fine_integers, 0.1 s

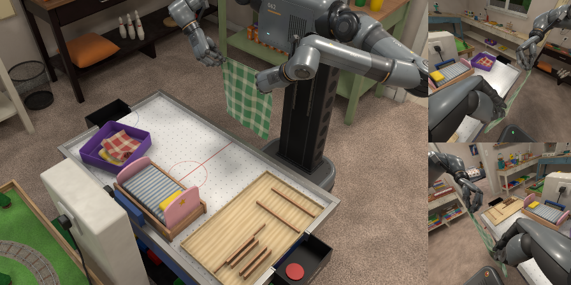R 349 -117 305, -58 42 -70, 75 61 -25, 0, tips 15 40 124, 24 50 125, 6 50 125, -13 47 121. L 353 100 306, -58 -39 -71, -73 64 24, 0, tips 14 -41 124, 24 -52 125, 6 -52 125, -13 -48 121. Base. Camera 1236 750 1070, -50 -52 -69, -70 72 -4
34934,-11718,30452,-11150,-20717,-1301,0,1515,4019,12391,2373,5011,12476,560,5040,12467,-1257,4717,12132,35302,10024,30551,10862,-21064,1157,0,1413,-4130,12387,2393,-5241,12547,560,-5220,12515,-1263,-4787,12134,0,0,0

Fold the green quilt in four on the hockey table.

34896,-11725,30468,-11150,-20728,-1293,5,2024,6625,11272,2283,3423,11813,560,4394,12124,-1219,4800,12135,35272,10036,30569,10844,-21074,1162,0,2004,-6761,11246,2293,-3440,11753,560,-4406,12060,-1225,-4874,12133,20,0,-1
